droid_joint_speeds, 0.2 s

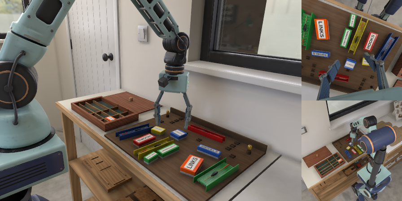R joints 16 28 7 108 -5 44 -41, 486 -85 93, 0 0 -100, -56 83 0, 91. Torso joints 343. Base. Camera -46 -588 433, 61 72 -34, 76 -65 1

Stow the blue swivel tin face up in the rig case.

[0.10, 0.17, -0.22, -0.32, 0.08, 0.13, 0.32, 0.34, 0.000, 0.000, 0.000, 0.00]
